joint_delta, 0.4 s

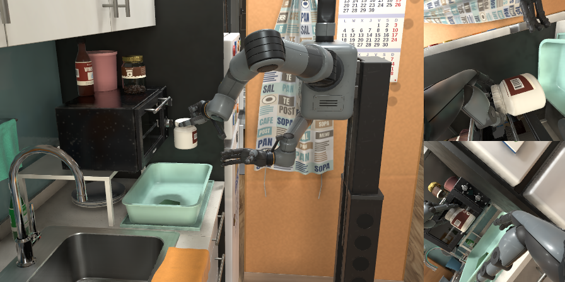R joints -9 45 -67 124 90 54 15, 358 -21 139, 60 80 1, 80 -60 -3, 96, tips 17 -13 122, 29 106 123, 6 107 125, -18 108 121. L joints 92 79 -105 136 148 23 -125, 531 50 307, 89 -23 -40, 20 97 -12, 38, tips 17 -14 124, 28 -93 126, 6 -45 63, -14 -43 56. Torso joints 860. Camera 252 1530 689, 12 -95 -29, -99 -12 -2

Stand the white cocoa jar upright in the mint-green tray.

R500500499499498501501500t500499500i500500500m500500500r500499500 L374377479424463677478484t506461488i496543494m500500500r500500500
